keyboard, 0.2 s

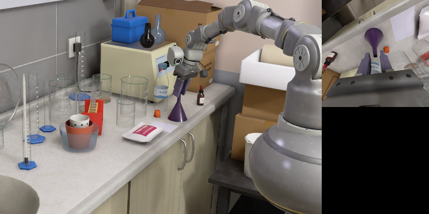R 108 585 1881, -21 96 17, -65 0 -76, 28. Camera 695, 2 33 94, 100 -6 0

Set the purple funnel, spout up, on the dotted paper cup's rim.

> d1 f12 s1
